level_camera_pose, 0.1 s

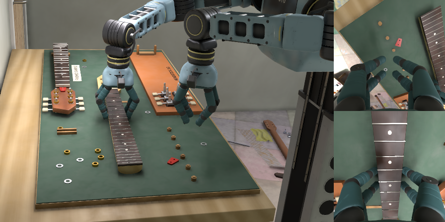R -103 536 1207, 0 100 0, -98 0 -20, 46, tips 19 -30 131, 19 33 131, -19 32 131, -19 -29 131. L 96 449 1011, 0 100 0, -96 0 27, 14, tips 19 15 131, 19 -15 131, -19 -15 131, -19 15 131. Base. Camera 574, 3 40 92, 100 -7 0
R474634552500600500402500480046t500500500i500500500m500500500r500500500 L524612503500600500404500527014t500500500i500500500m500500500r500500500 B500500500

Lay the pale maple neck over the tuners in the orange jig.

R474634552500600500402500480027t500524492i500465488m500464487r500534487
